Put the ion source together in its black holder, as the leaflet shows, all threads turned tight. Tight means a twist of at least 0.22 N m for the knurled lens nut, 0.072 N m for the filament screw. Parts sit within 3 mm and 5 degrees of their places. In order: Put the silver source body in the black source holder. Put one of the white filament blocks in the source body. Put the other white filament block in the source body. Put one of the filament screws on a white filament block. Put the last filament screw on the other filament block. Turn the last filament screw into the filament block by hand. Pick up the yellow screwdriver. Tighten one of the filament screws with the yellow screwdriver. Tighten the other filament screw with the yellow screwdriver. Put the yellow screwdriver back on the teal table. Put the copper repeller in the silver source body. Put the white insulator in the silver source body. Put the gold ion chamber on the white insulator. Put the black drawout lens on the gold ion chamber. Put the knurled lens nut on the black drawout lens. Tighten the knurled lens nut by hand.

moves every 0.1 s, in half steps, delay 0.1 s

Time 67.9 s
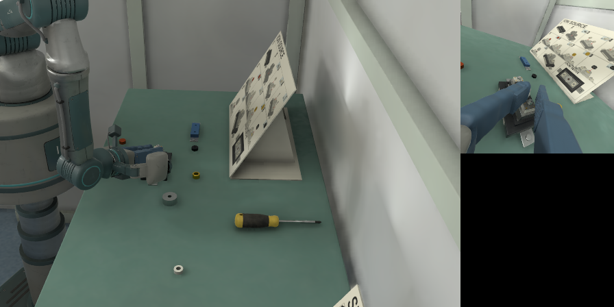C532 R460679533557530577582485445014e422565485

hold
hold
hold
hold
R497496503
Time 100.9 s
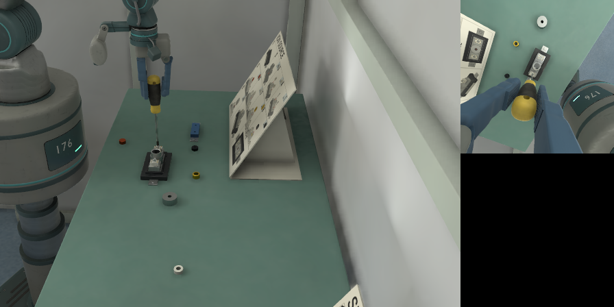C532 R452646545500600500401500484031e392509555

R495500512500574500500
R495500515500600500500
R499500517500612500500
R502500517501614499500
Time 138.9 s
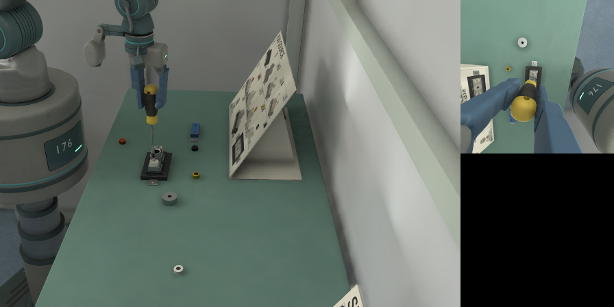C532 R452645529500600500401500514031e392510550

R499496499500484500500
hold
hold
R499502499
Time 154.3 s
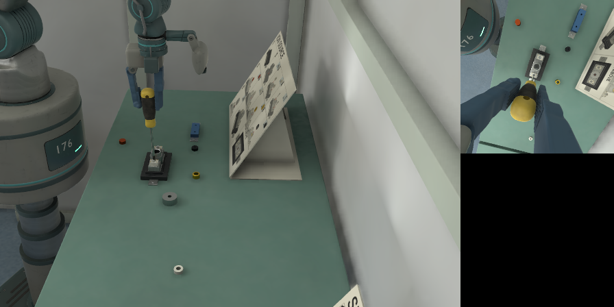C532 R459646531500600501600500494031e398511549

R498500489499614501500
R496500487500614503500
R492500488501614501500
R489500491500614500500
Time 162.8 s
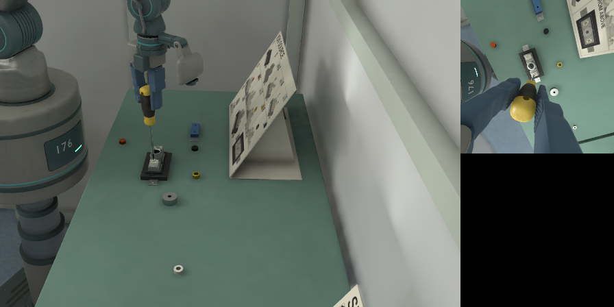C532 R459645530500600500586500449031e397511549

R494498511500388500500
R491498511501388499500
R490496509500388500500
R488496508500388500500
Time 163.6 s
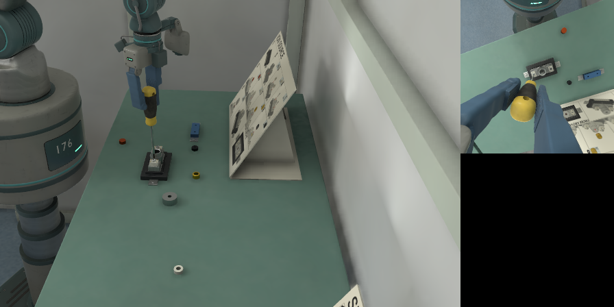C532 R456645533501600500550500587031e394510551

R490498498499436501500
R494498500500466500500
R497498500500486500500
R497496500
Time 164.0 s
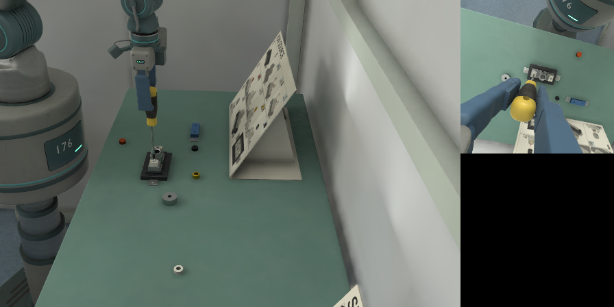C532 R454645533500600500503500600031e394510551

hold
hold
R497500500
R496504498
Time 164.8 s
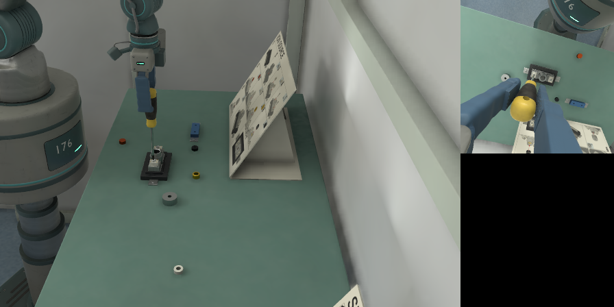C532 R454646533500600500504500600031e394510551

R504506502500568500500
R507506502499592499500
R508506500499604499500
R509506498499608499500
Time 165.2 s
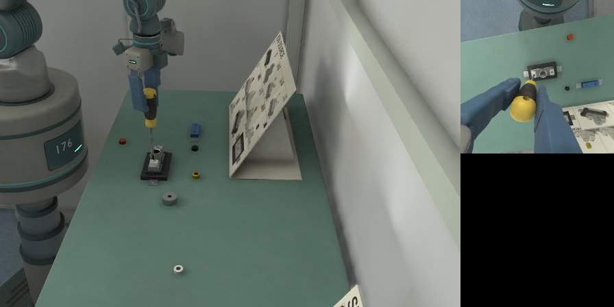C532 R456646533500600500552500585031e395511550

R506506495501608499500
R506506495501604499500
R503506495501586499500
R503506497500562500500
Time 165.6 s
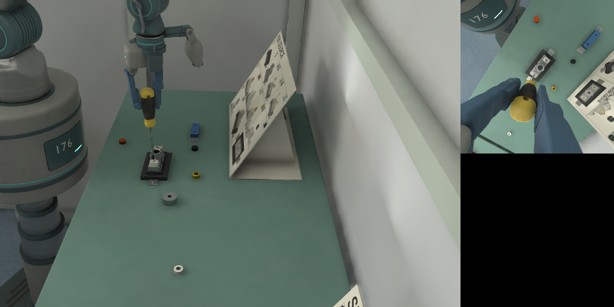C532 R458646532499600500596501529031e397511550

R500506500500532497500
R499506501500512497500
R496504501
hold
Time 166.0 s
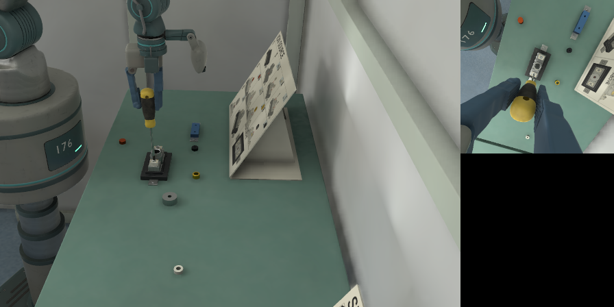C532 R458646532500600500600500509031e397511550

hold
R499502499501530501500
R499502496501558501500
R499502493501574501500
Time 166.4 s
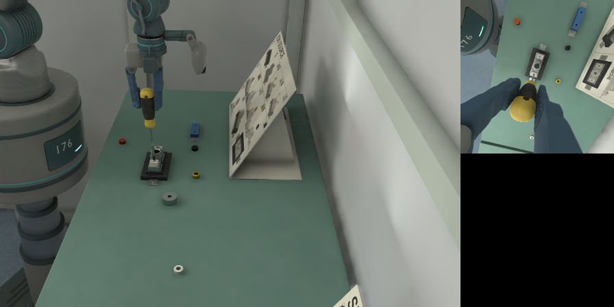C532 R459646531500600500600500496031e397511550

R497502494500570500500
R497502497500546500500
R497502500500520500500
hold
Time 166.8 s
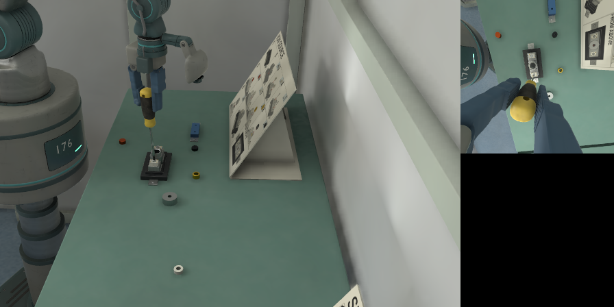C532 R459646530500600500591500458031e398511549

hold
R496502498500530500500
R495502494500558500500
R493502493500574500500
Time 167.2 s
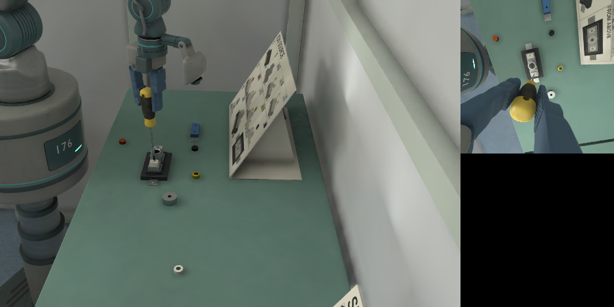C532 R459646530500600499584500446031e398512549

R495500494500570500500
R496500496500546500500
hold
hold
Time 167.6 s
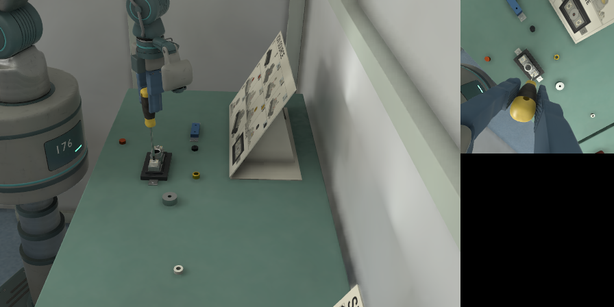C532 R458647529500600500558500418031e398512549

hold
R496500498500530500500
R495500497500560500500
R493500495500574500500
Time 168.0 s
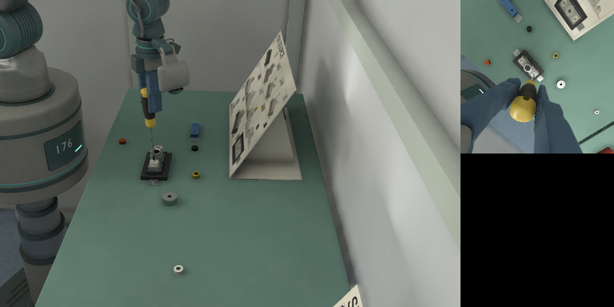C532 R458647528500600500547500412031e398512548

R492500497500570500500
R493500498500548500500
hold
R497500500
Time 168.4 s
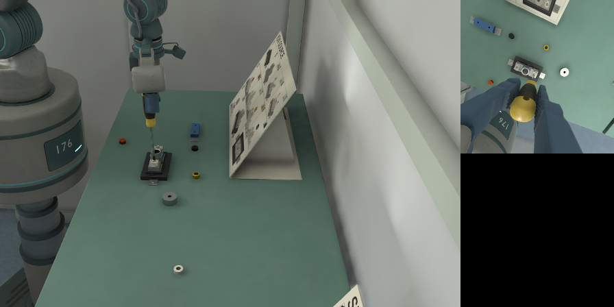C532 R457647527500600500510500400031e397511548

hold
hold
R497496500500496500500
R497490500500492500500
R497480500
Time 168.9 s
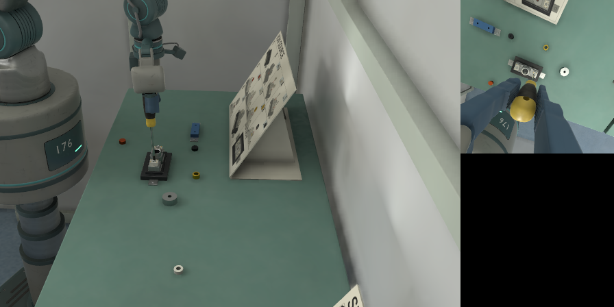C532 R457647527500600500510500401031e397511548

R497472500
R499478501500498500500
hold
hold
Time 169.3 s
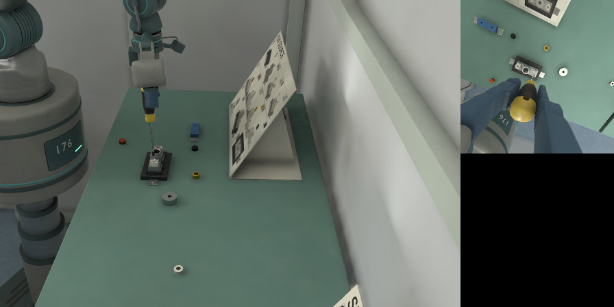C532 R457643527500600500513500401031e394510549

hold
hold
R501486499
R507478493500500494500
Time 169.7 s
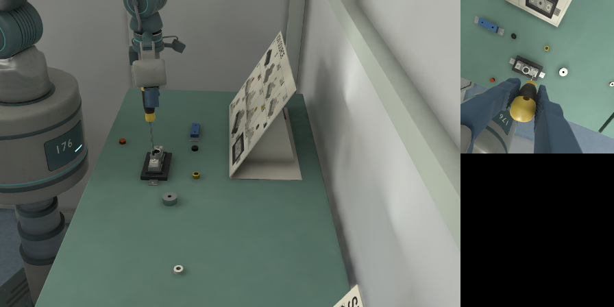C532 R457643527500600500514500401031e395510549

R531486478502500485500
R553506461504502472500
R572524449505502466500
R574532445504502462500
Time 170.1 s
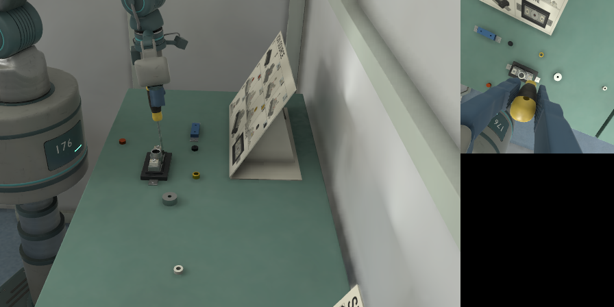C532 R465642522513599502513501401031e396511546

R571534447504502462500
R567530449502502463500
R564528451502502466500
R561526454503502468500
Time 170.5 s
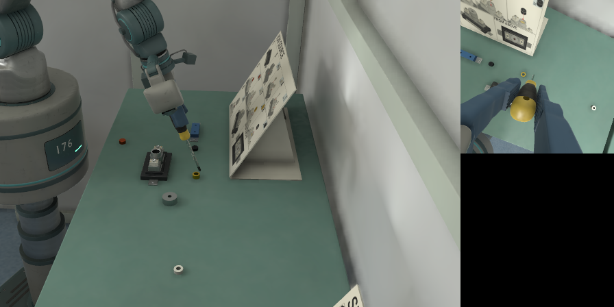C532 R478648513534594505512501401031e403515539

R559528455503502468500
R562528453502502466500
R567528449502502463500
R572530446504502462500
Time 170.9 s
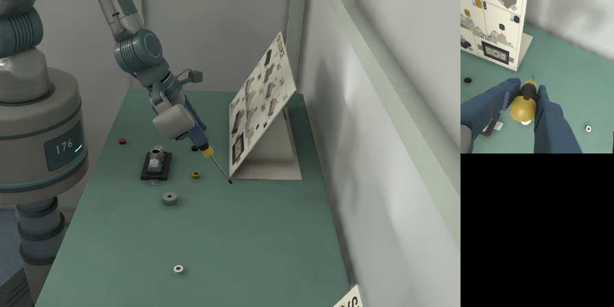C532 R491655504553584507511501401031e412522529

R575532443502502460500
R575532443502502460500
R575530443502504458500
R574530445502504458500
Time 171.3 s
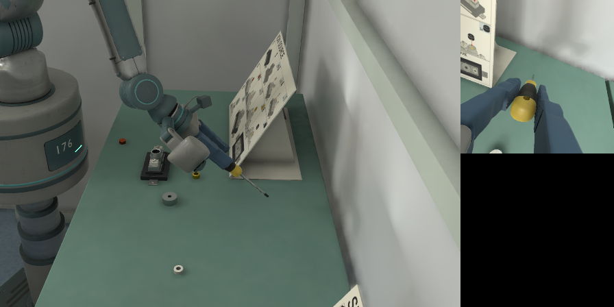C532 R506662492573568508511500401031e422535516

R572534446502502460500
R567542451502502463500
R556552458503502468500
R534546475501502477500
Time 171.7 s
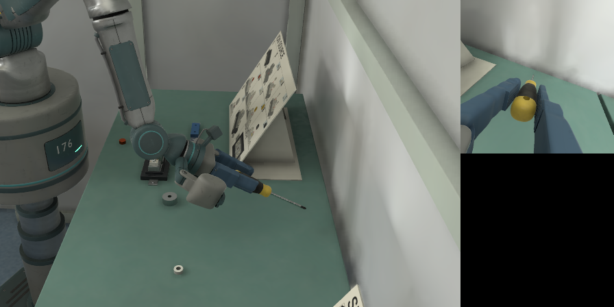C532 R521669481588547508509500400031e432554503

R513532491
R501514501
R501506504
hold
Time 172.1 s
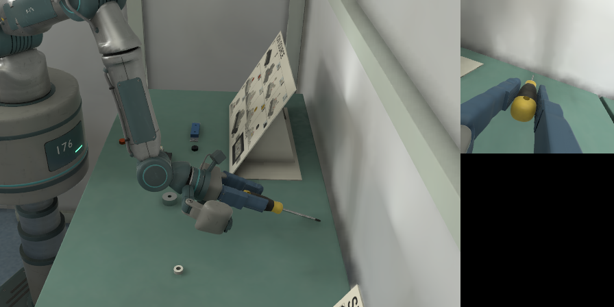C532 R526677477592538508508500400031e436566498

R500500503
R499498501
R499498501
hold
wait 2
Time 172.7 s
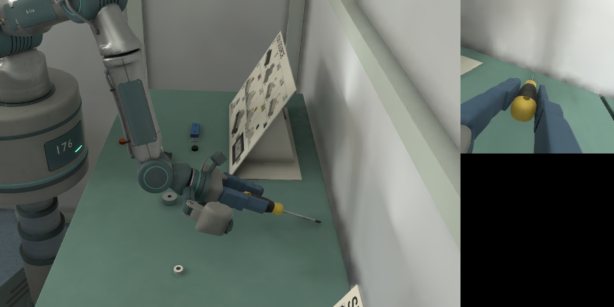C532 R526678477592538508508500400031e436567498

hold
R498496504
R500496506
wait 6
R497508503
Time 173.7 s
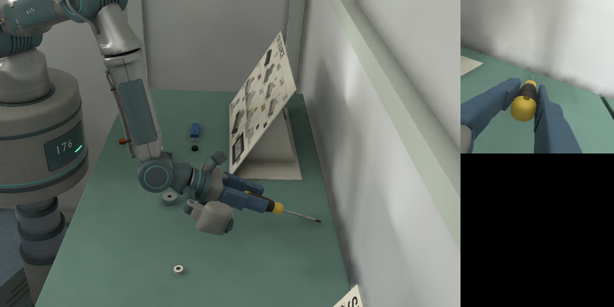C532 R526678478592538508508500400031e436566498

R496522501
R490538501
R487544501
R486542502500500500500
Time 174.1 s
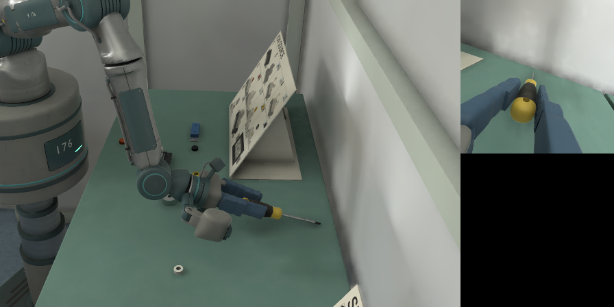C532 R525683477592538508508500400031e437570497

R491534502
R494526503
R496520504
R497510503
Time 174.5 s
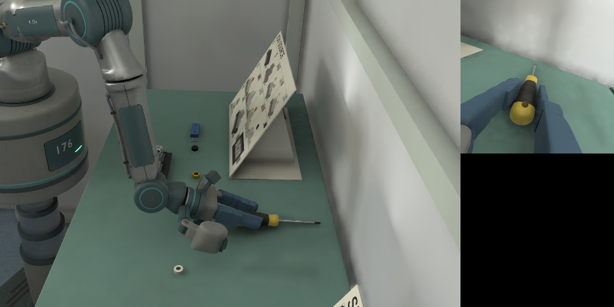C532 R523690477593537508509500400031e438577494

hold
hold
R499502501500500503513
hold
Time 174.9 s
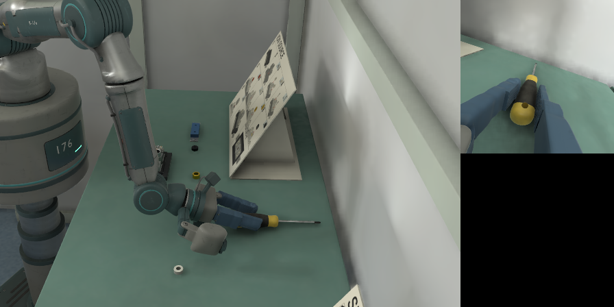C532 R523691477593536508509500400031e439578494

hold
hold
hold
hold
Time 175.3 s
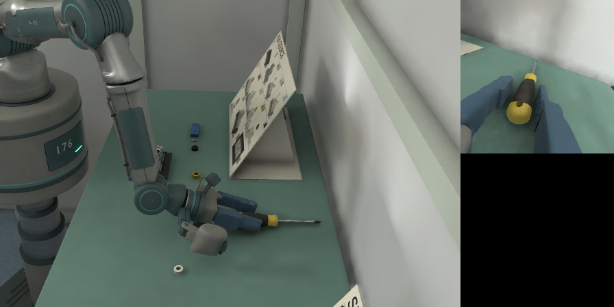C532 R523691477592538508509500400044e439578494

R499498501
R499496499
hold
hold
hold
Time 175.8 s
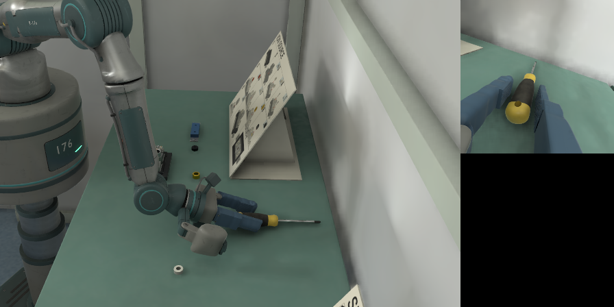C532 R523691477592538508509500400044e438578494

R500482503
R497466505
R489438515500494500500
R479422527500486500480
R461420546497476500500
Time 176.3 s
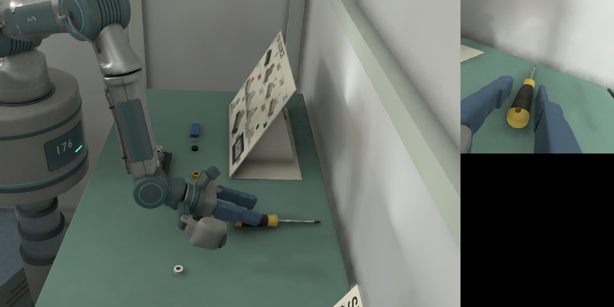C532 R523685478592538509510500400044e437572495

R445438562499466501500
R436460573500460500500
R433478576500458500500
R432490577500460500500
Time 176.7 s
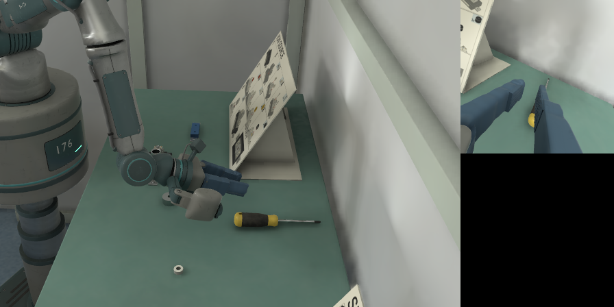C532 R513672489588538527529499404024e430560496

R432494577500458500500
R432496577500458500500
R431498575500458500500
R431498575500458500500
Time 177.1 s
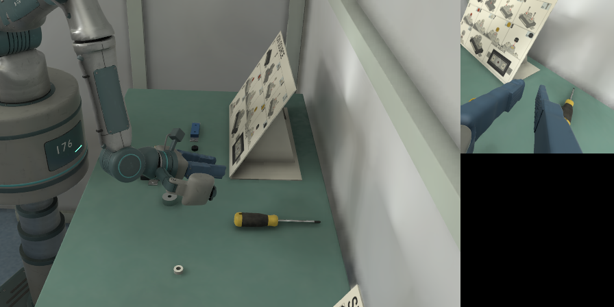C532 R499671503578539550554499416024e427557495

R431498575500458500500
R431498575500458500500
R431498575500458500500
R431498575499458501500
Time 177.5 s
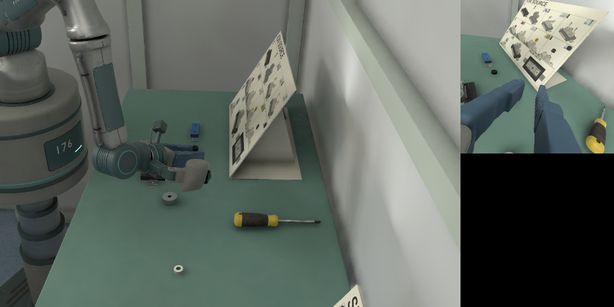C532 R486671518561539569575498434024e426556495

R429498574499458501500
R429496574500458500500
R428498572500458500500
R428498572500458500500
